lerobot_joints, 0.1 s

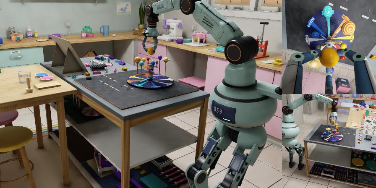R joints 89 52 53 8 75 11, 3 -659 998, -1 1 -100, -21 -98 -1, 47, tips 0 -31 146, 28 16 146, -28 16 146. Torso joints 260. Base. Camera 1121 776 1331, -55 -76 -34, -81 58 2
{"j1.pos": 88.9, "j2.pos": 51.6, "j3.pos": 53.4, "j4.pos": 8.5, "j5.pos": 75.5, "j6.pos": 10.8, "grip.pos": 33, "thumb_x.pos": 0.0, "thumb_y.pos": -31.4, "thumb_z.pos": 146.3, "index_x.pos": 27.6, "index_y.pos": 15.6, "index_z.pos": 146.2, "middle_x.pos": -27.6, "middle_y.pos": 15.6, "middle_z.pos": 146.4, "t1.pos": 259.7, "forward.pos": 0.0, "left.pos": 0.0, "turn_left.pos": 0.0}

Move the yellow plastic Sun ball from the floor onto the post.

{"j1.pos": 88.9, "j2.pos": 51.7, "j3.pos": 53.9, "j4.pos": 8.4, "j5.pos": 74.7, "j6.pos": 10.8, "grip.pos": 23, "thumb_x.pos": 0.0, "thumb_y.pos": -22.4, "thumb_z.pos": 143.7, "index_x.pos": 16.4, "index_y.pos": 7.8, "index_z.pos": 142.2, "middle_x.pos": -14.8, "middle_y.pos": 9.5, "middle_z.pos": 141.5, "t1.pos": 259.7, "forward.pos": -0.1, "left.pos": 0.0, "turn_left.pos": 0.0}
